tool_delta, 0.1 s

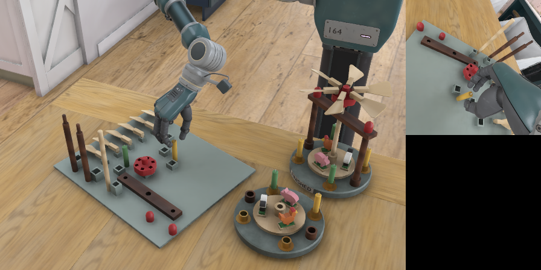R -70 789 992, 0 100 0, -84 0 -54, 25, tips 15 27 125, 24 67 125, 7 67 126, -10 40 66, -22 39 59. Base. Camera 869, 0 62 79, 100 0 0

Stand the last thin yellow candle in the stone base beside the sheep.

R500501518500500500489t500506500i500496500m500494500r500500500l500500500 B500500500
